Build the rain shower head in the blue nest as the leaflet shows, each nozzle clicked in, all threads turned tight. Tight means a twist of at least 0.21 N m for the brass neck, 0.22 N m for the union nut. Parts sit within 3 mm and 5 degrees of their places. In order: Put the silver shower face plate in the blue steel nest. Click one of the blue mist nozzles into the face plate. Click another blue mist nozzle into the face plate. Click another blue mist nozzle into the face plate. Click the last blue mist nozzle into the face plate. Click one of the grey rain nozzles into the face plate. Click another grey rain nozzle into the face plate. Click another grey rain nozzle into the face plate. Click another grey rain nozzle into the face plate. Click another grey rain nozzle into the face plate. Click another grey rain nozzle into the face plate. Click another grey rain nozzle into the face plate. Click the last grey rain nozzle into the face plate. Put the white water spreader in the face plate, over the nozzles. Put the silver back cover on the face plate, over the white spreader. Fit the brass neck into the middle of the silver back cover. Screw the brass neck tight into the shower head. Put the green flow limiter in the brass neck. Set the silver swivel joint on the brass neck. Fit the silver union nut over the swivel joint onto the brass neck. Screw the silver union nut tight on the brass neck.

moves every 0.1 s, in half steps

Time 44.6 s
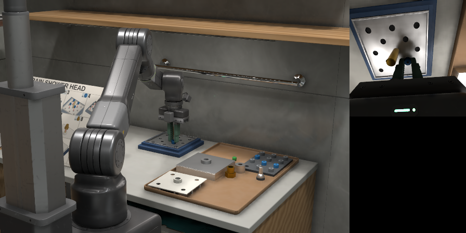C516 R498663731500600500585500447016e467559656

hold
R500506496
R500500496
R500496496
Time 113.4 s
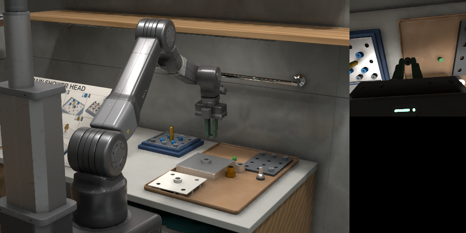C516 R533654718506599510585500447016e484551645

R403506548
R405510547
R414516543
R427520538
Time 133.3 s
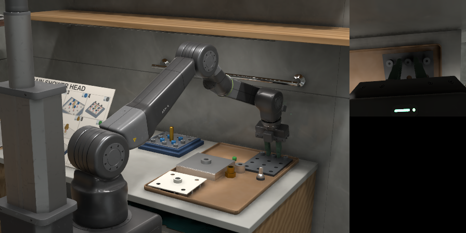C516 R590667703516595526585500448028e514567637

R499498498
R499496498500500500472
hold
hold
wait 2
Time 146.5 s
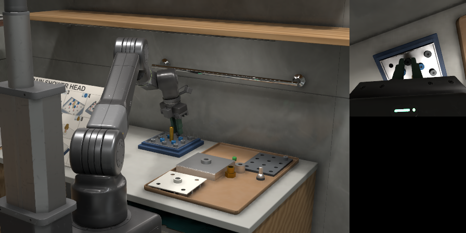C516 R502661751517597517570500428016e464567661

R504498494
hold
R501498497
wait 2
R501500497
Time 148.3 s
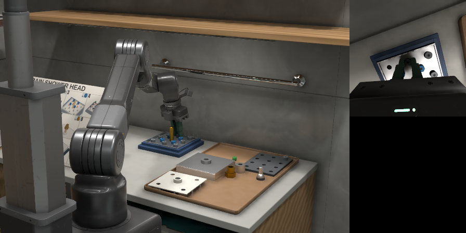C516 R503664751517597517570500428016e465568661

hold
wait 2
R498494496
hold
hold
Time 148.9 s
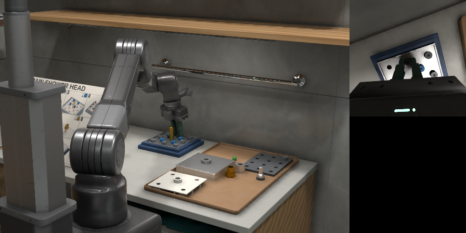C516 R503664751518597517570500428016e465568661

hold
R501496497500500500510
R501496497500500500506
hold
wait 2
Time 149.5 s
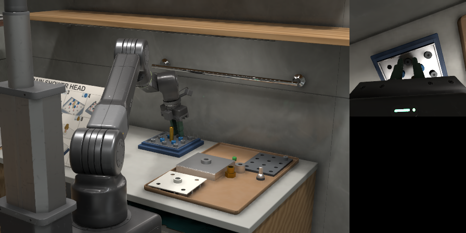C516 R503663751518597517570500428022e464568661

hold
R501492497
R500478496
R509466492
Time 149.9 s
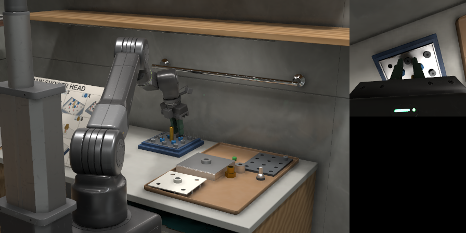C516 R503661750518597517570500428022e464567661

R529462481
R554466468502500499506
R576472454502498499500
R588478447501498497500
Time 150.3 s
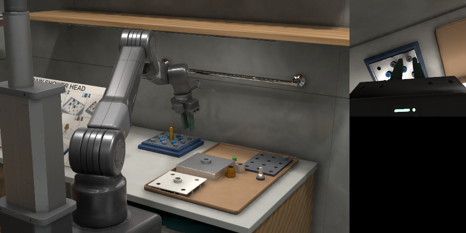C516 R516654743518597518570500429022e470560656

R595486446501496497500
R596492446501496497500
R596492444502494499500
R596494444502494499500
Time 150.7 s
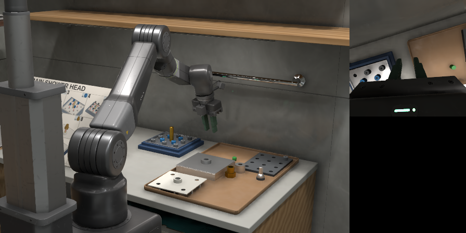C516 R534653733518596519573500431028e480556650

R596496444503492497500
R596498444503492497500
R594498445501490497500
R595500446502490499500
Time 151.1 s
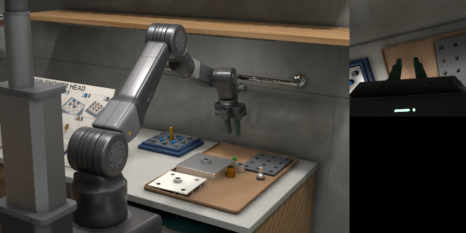C516 R557653720518596522577500437028e492554644

R595502446502490499500
R596502444501490497500
R594502445501490497500
R594506445502492499500
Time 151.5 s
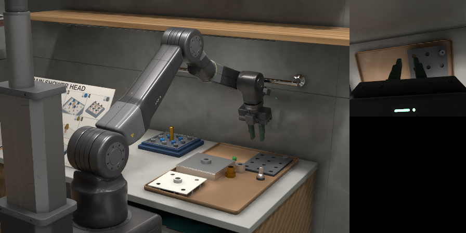C516 R578654709518595525582500443028e503557639

R593512447502492499500
R589516449
R580522453500496500500
R560524463500496500500
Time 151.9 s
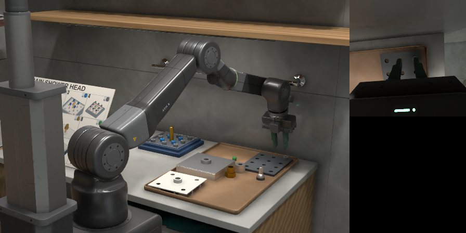C516 R596658698516595526584500446028e516564634

R534524479
R513516490499498498500
R503506497
hold
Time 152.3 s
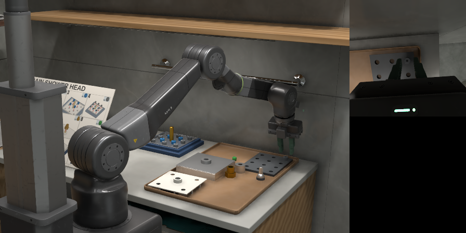C516 R600661696516595526585500447028e519568633

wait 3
R496500500
hold
R496500500
hold
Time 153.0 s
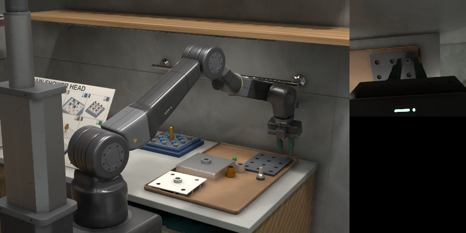C516 R599662697516595526585500447028e519568634

hold
hold
R497506499
R497516499
R497524499
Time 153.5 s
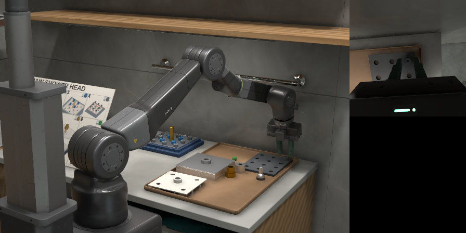C516 R599664697516595526585500447028e519569634

R497522499
R499512498
hold
hold
R497496499500500500472
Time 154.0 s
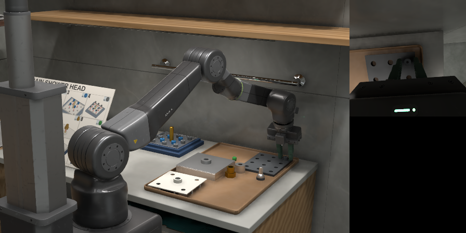C516 R599667697516595526585500447028e520570634

hold
R498498501
hold
R497496499
